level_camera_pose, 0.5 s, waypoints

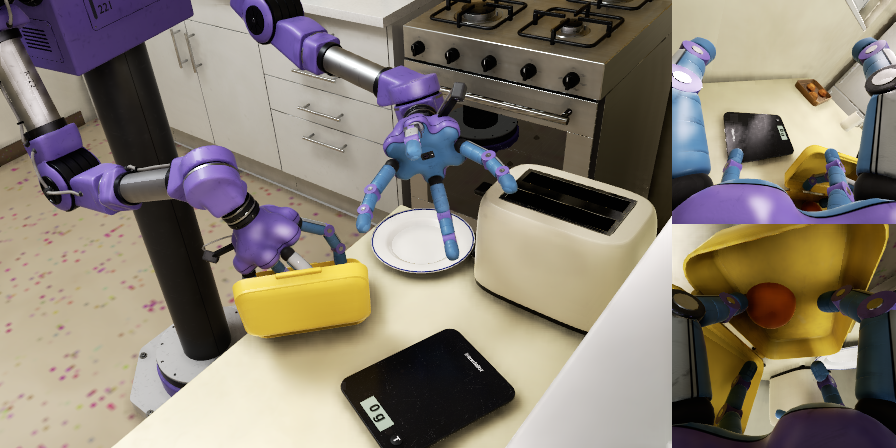R -131 777 857, 46 89 -4, 70 -34 63, 122, tips 0 -70 179, 68 -2 179, 0 72 179, -72 0 179. L 81 582 806, -1 15 -99, -25 -96 -15, 195, tips 0 110 179, 110 0 179, 0 -110 179, -110 0 179. Camera 832, -7 60 80, 99 11 0
R467694464546589496570466563122t500500500i500500500m500500500r500500500 L520646452499515401475404485195t500500500i500500500m500500500r500500500

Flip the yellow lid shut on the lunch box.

R469694463546588503558467574131t500492500i517506499m500501500 L520646451
